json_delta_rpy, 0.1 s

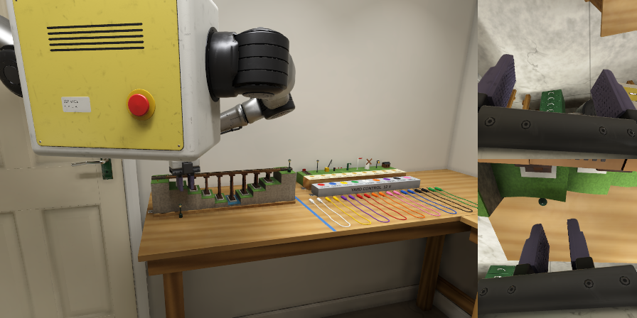R 395 52 121, 0 0 -100, 58 -81 0, 26. L 302 410 603, 0 0 -100, 0 -100 0, 94. Base. Camera -502 -285 444, 96 16 -24, 16 -99 0

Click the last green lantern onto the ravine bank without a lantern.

{"right": {"position": {"x": -2.3, "y": 3.7, "z": -9.9}, "rotation": {"roll": 0.2, "pitch": 0.0, "yaw": 0.5}}}
